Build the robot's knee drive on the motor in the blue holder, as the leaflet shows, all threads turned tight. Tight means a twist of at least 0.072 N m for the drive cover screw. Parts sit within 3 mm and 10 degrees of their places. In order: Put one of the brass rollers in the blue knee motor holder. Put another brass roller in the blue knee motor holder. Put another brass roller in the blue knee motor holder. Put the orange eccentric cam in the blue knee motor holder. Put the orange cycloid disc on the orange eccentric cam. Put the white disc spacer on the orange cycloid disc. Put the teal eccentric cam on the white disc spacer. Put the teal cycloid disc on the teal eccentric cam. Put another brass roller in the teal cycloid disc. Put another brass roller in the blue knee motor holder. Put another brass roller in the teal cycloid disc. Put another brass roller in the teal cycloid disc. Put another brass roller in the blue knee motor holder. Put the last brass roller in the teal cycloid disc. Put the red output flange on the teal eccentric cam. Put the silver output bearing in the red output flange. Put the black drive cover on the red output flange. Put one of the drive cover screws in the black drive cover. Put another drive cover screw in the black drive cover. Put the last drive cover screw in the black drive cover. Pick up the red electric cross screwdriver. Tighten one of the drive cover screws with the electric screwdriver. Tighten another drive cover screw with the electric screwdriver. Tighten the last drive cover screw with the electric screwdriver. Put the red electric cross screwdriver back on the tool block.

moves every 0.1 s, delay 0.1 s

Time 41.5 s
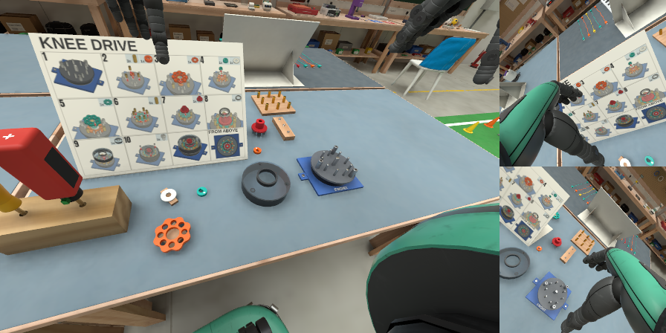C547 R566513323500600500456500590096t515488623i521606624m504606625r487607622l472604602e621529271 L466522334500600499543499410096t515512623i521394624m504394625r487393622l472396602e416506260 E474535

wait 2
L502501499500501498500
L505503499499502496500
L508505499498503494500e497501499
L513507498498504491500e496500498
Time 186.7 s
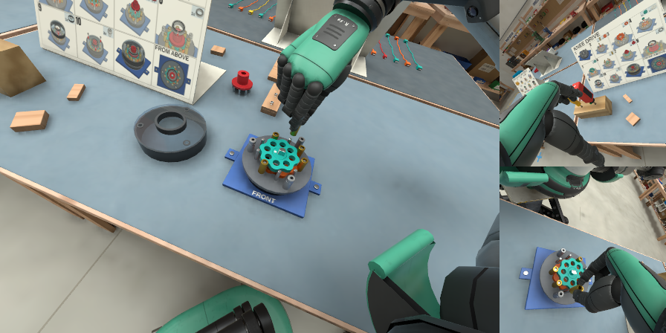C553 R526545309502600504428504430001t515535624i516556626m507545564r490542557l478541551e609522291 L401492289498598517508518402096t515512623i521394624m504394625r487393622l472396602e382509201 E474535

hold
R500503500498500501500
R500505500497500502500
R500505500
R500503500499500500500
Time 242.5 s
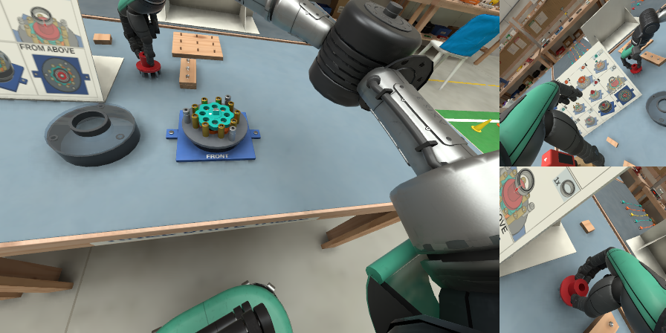C553 R445559370499600500430499571022t516527624i524563625m506564626r490540561l479540554e538520315 L401492289498598517508518402096t515512623i521394624m504394625r487393622l472396602e382509201 E474535

R505482494500498500500
R514473485501494500500r500501498l500501498
R523465477501491500500
R529460471500489500500t500514496i499494498m500493497r500501498
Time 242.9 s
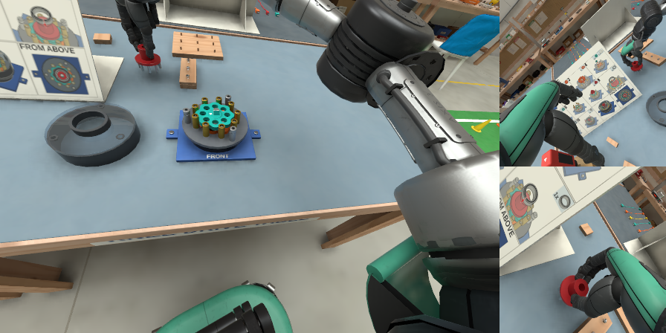C553 R449550366499600501426499567022t516527624i524563625m506564626r490541558l478541552e546517316 L401492289498598517508517402096t515512623i521394624m504394625r487393622l472396602e382509201 E474535

R532462466499487500500t501515496i499493498m500492497l500501499e540488499
R535472463499485499500t501516496r500501499e542492497
R539484460499483499500e544501496
R542492457499482499500e548506493
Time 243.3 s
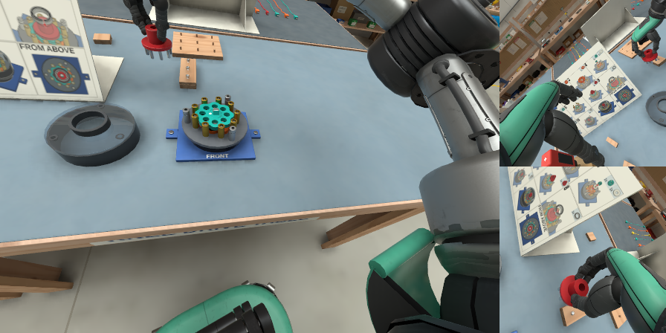C553 R463537351499600501414499551021t516527624i524563625m507564626r490542556l478542551e564514315 L401492289498598517508518402096t515512623i521394624m504394625r487393622l472396602e382509201 E474535

R543499456499482499500m499491497e548509490
R543502456499481500500e545510487
R541504457499482500500e543511484
R538505460499484499500e538509483
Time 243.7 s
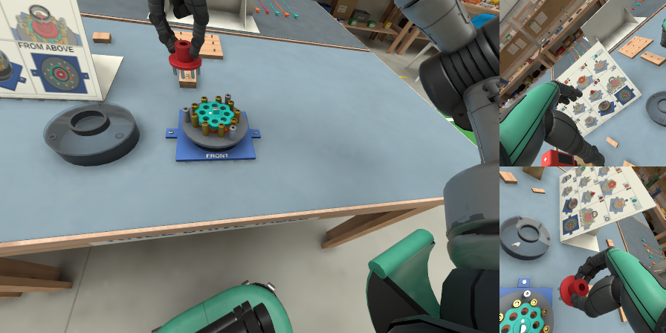C553 R483537330499600502403498523021t516527624i524563625m506564626r490543556l478542551e585518309 L401492289498598517508518402096t515512623i521394624m504394625r487393622l472396602e382509201 E474535

R529508469499488499500
R517511483499492499500
R507509493
hold
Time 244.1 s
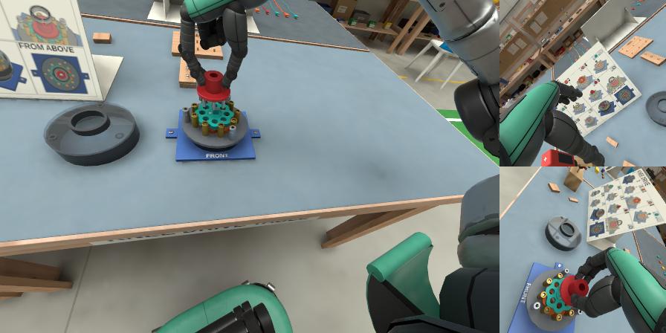C553 R492540322499600501401499511021t516527624i524563625m506564626r490543556l478542551e593521304 L401492289498598517508518402096t515512623i521394624m504394625r487393622l472396602e382509201 E474535

R500500499
hold
hold
R500505500499497501500
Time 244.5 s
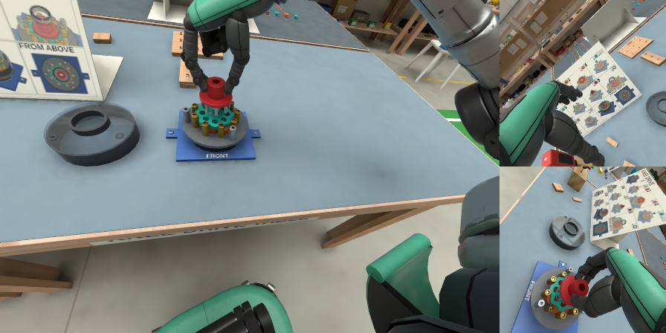C553 R492541321500600501401500511021t516527624i524563625m506564626r490543556l478542551e593521304 L401492289498598517508518402096t515512623i521394624m504394625r487393622l472396602e382509201 E474535

R500509500499494502500
R500508500
R500504500
R500504500
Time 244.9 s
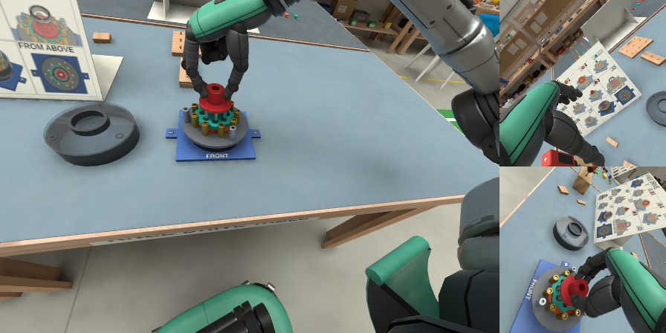C553 R492544321498600500400498506021t516527624i524563625m506564626r490543556l478542551e594523304 L401492289498598517508517402096t515512623i521394624m504394625r487393622l472396602e382509201 E474535

R500505500
hold
hold
hold
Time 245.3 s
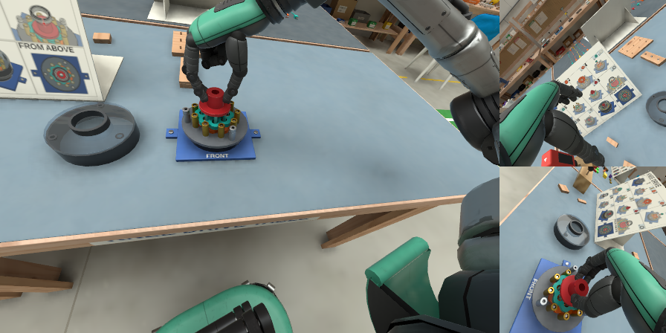C553 R492546321498600500400498506021t516527624i524563625m506564626r490543556l478542551e594523304 L401492289498598517508518402096t515512623i521394624m504394625r487393622l472396602e382509201 E474535

R501500499
R501501500499500499500
R501501500
R501502500
R501506500
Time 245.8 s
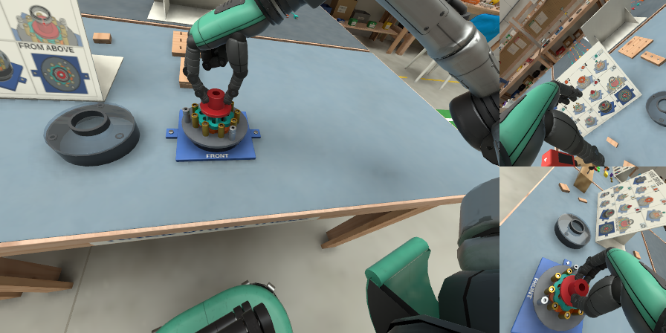C553 R492546321499600499400499506021t516527624i524563625m506564626r490543556l478542551e594523304 L401492289498598517508518402096t515512623i521394624m504394625r487393622l472396602e382509201 E474535

R500509499t500512497i499495498m500494497
R500507499t500504499i500498499m500498499
Rt500499500i500501500m500501500
Rt500499500i500501500m500501500
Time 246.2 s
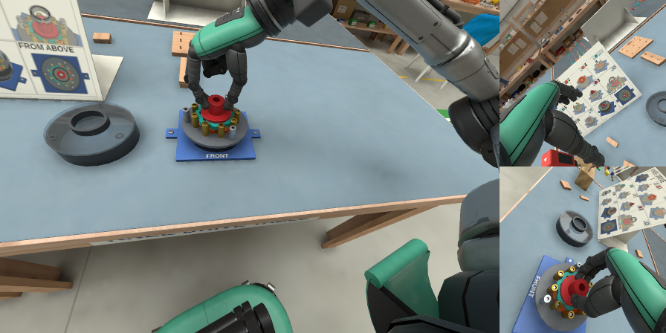C553 R492549321499600499400499506024t516525625i524564625m506565626r490543556l478542551e595524304 L401492289498598517508518402096t515512623i521394624m504394625r487393622l472396602e382509201 E474535

Rt500498500i500502500m500502500
Rt500498500i500503500m500502500
Rt500495500i500507500m500507500r500499501l500499501
Rt500494500i500508500m500508500r500499504l500500503
Rt500497500m500506500l500499504
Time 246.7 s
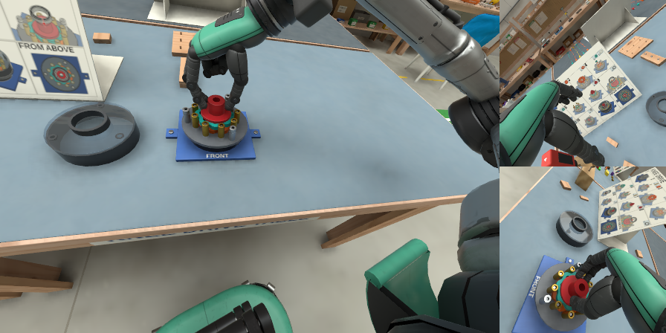C553 R492549321499600499400499506035t516521625i524570625m506571626r490542558l478542552e595524304 L401492289498598517508518402096t515512623i521394624m504394625r487393622l472396602e382509201 E474535

Rr500499507l501498506
hold
Rr500499505l500499502
Rl500500502
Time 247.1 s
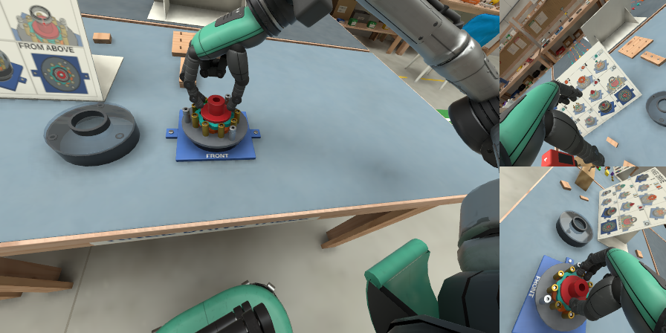C553 R492549321499600499400499506038t516520625i524573625m506574626r490541565l478540558e595524304 L401492289498598517508518402096t515512623i521394624m504394625r487393622l472396602e382509201 E474535

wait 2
Rt499500500l501499501
Li501500500r500508501l500502501
Li502500500m501500500r500538496l502520507
Li502500500m502500500r502563471l505552498
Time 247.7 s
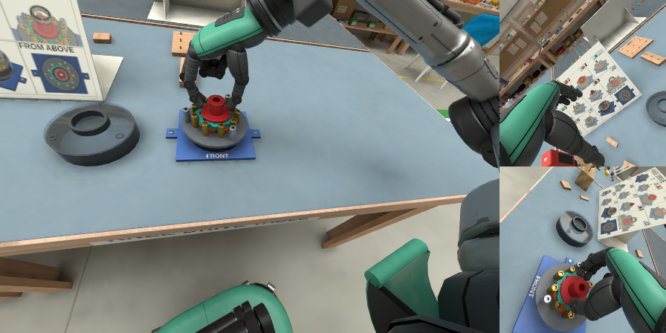C553 R492549321499600499400499506038t515520625i524573625m506574626r490540566l479539560e595524304 L401492289498598517508518402096t515512623i522395624m504394625r487419621l473408607e382509201 E474535

Lr502554450l507562471
Lr502527451l505542452
Lr501505473l502513461
Ll500500484
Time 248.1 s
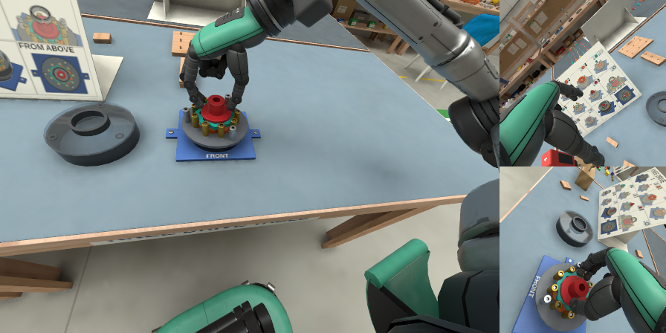C553 R492549321499600499400499506038t515520625i524573625m506574626r490540566l479539560e595524304 L401492289498598517508518402096t515512623i523394624m506394625r490460569l478462565e382509201 E474535

Lr501500498l501500498
R500494500 L500493500t500495501i501509501m500506500r500500498l501500498
R500484500 L500482499t500489501i501514501m500511500
R508476502500503501500 L501466499t500489501i500514500m500512500
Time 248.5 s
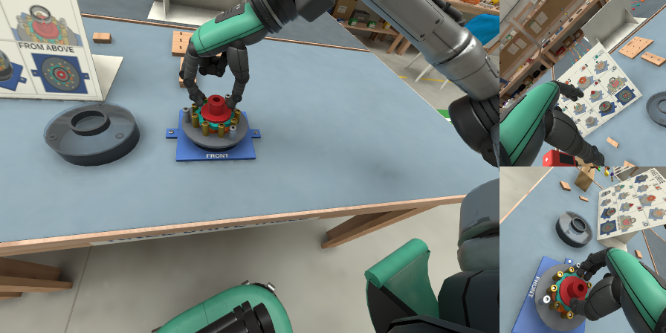C553 R492546321499600499400499506038t515520625i524573625m506574626r490540566l479539560e594524304 L401489289498598517508518402091t515507624i524403626m506399625r490460566l479461561e382507203 E474535

R521471507500508502500 L501451500t500488500i500511500m500512500
R533466511501512503500e521491483 L502441500t500488500i500512500m500512500l500500499e519463525
R539462513501515503500e524491479 L502440499t500487500i500513500m500512500e524460522
R541460512501516503500 L501448498t500487500i500511500m500512500e525463518
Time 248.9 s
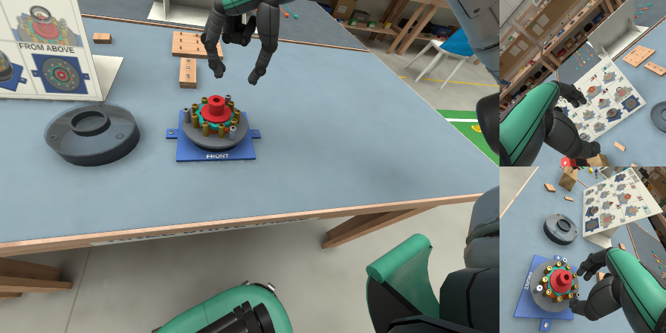C553 R506530327494600501403494525038t515520625i524573625m506574626r490540566l479539560e602521298 L401463289499598517508517402056t515490624i524421625m506417625r490460566l479461560e390493214 E474535

R541460513502517503500 L500464499t500489500i500505500m500511500e521473512
R541459514502517503500 L500479500t500497500i500503500m500505500
R541459514501516503500 Lt500498500m500504500
R541459513501516503500 L500498500t500499500i500502500
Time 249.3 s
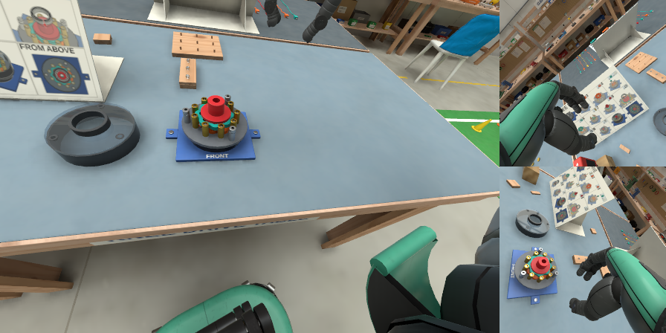C553 R524512333489599505413488548038t515520625i524573625m506574626r490540566l479539560e609519290 L401455289498599517508517402043t515483624i524425625m506425625r490460566l479461560e396484217 E474535

R541459513502517502500 Lt500489498i499506499m500506498r500499498l500499498
R539460513502516502500 Lt500499500i500501500m501501500r500499500l500499500
R535464512502514502500 Lt500500501i500499500m501499500
R528472509502511501500 Lt500504501l500500501
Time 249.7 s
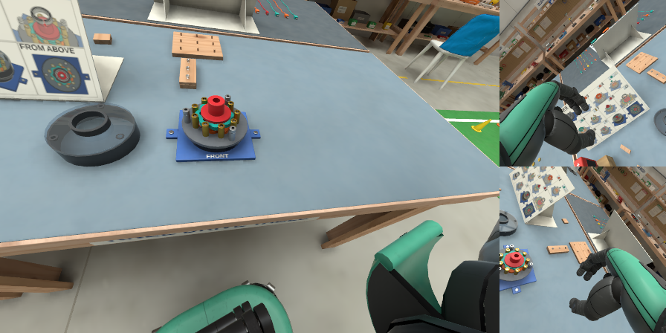C553 R539498338487599510425484564038t515520625i524573625m506574626r490540566l479539560e610517289 L401455289498598517508517402038t515480624i523427625m506427625r490459565l478460559e396485217 E474535

R519480506501508500500 Lt500501500
R511488504501505500500 Li500499500
R504495502
hold
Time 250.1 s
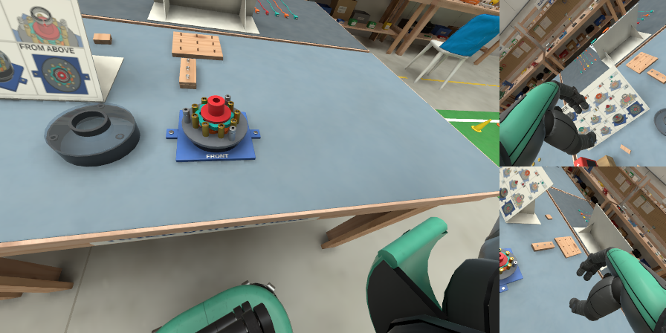C553 R545492340487598512431482570038t515520625i524573625m506574626r490540566l479539560e609516289 L401455289498598517508517402040t515481624i524426625m507426625r490459566l478460559e396485217 E474535

L500499500
hold
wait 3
B500503495
B499509487
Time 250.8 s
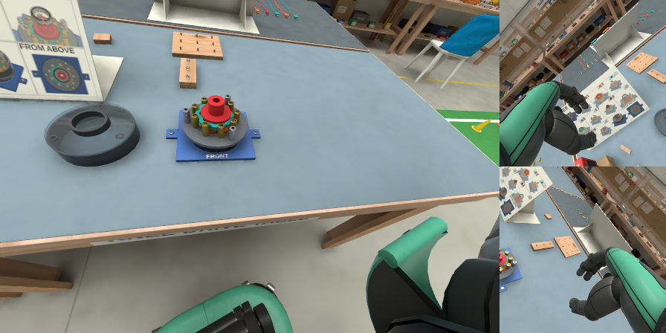C553 R544492340488598512431483570038t515520625i524573625m506574626r490540566l479539560e609515289 L401455289498598517508517402040t515481624i524426625m507426625r490459566l478460559e396485217 E474535

B498515479
B497521471
B497527462
B497533454
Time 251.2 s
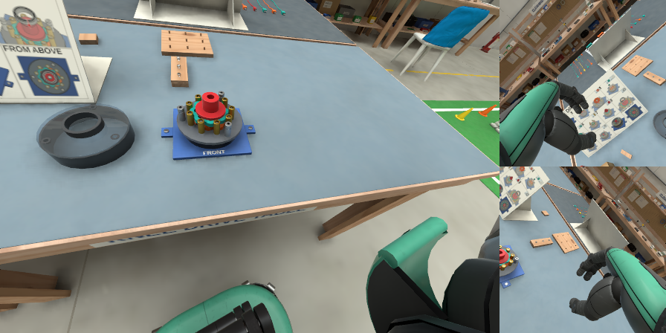C553 R544492340488598512431482570038t515520625i524573625m506574626r490540566l479539560e609515289 L401455289498598517508517402040t515481624i524426625m507426625r490459566l478460559e396485217 E474535

B496538447
B496542440
B496546434
B496550429
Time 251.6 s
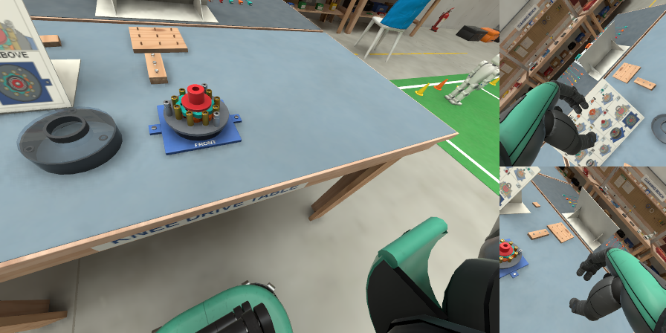C553 R544492340487598512431482570038t515520625i524573625m506574626r490540566l479539560e609515289 L401455289498598517508517402040t515481624i524426625m507426625r490459566l478460559e396485217 E474535

B496554425
B496556422
B496557420
R500500500 B496558418
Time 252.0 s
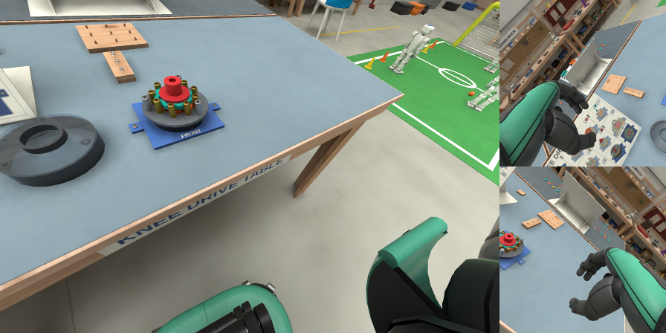C553 R544492340488598512431482570038t515520625i524573625m506574626r490540566l479539560e609516290 L401455289498598517508517402040t515481624i524426625m507426625r490459566l478460559e396485218 E474535

B496559417
B496558418
B496557420
B496555423
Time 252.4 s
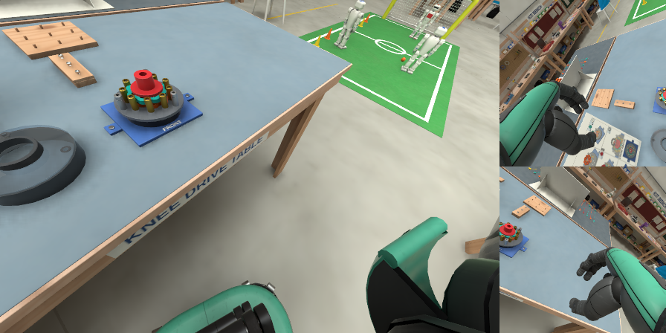C553 R544492340488598512431482570038t515520625i524573625m506574626r490540566l479539560e609516289 L401455289498598517508517402040t515481624i524426625m507426625r490459566l478460559e396485218 E474535

B496552426
B496549431
B496546436
B496541442
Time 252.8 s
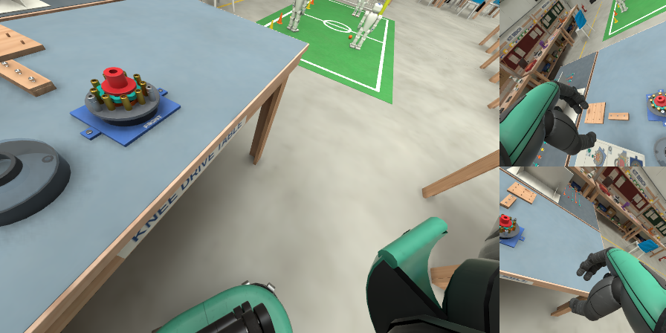C553 R545492340488598512431482570038t515520625i524573625m506574626r490540566l479539560e609516293 L401455289498598517508517402040t515481624i524426625m507426625r490459566l478460559e398485216 E474535

B496536448
B497531456
B497526464
B497520472
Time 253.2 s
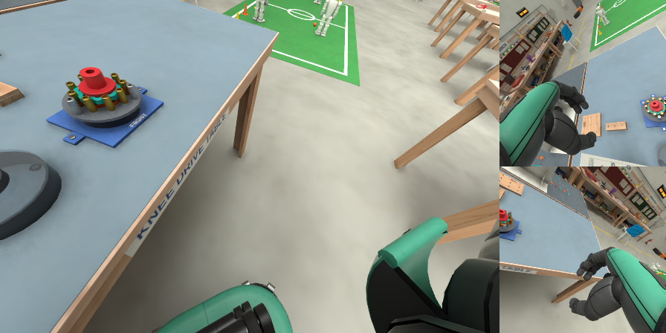C553 R545492340488598512431482570038t515520625i524573625m506574626r490540566l479539560e609516289 L401455289498598517508517402040t515481624i524426625m507426625r490459566l478460559e397485217 E474535

B498514481
B499507490
hold
hold
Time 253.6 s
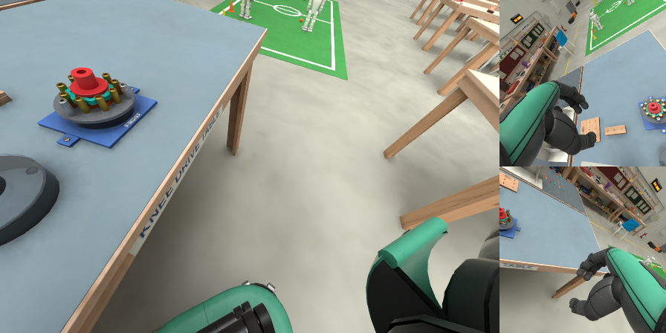C553 R544492340488598512431482570038t515520625i524573625m506574626r490540566l479539560e609516289 L401455289498598517508517402040t515481624i524426625m507426625r490459566l478460559e397485217 E474535

hold
hold
hold
hold
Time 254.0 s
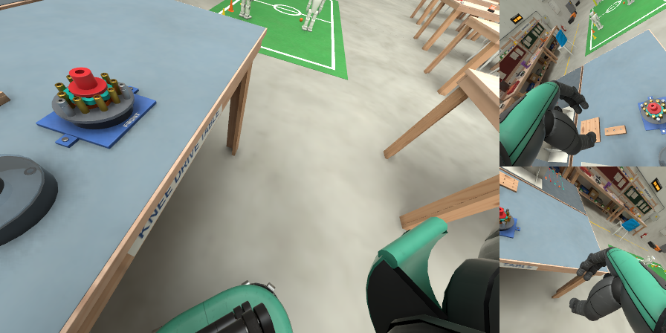C553 R545492340488598512431483570038t515520625i524573625m506574626r490540566l479539560e609515289 L401455289498598517508517402040t515481624i524426625m507426625r490459566l478460559e396484217 E474535

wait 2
R500500500 L500500500
Re503498497 L500501500e498499498
R500501500e505495494 Le496498496
Re506493491 Le495497494
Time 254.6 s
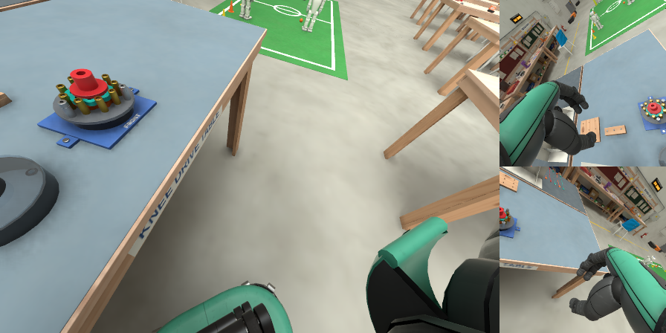C553 R544494341488598512431483570038t515520625i524573625m506574626r490540566l479539560e610516289 L401457290498598517508517402040t515481624i524426625m507426625r490459566l478460559e395486217 E474535

Re507491490 L500501500e494496493
R500501500e508490489 Le494495491
Re509488487 Le494494490
Re509486486 L499501500e493493489
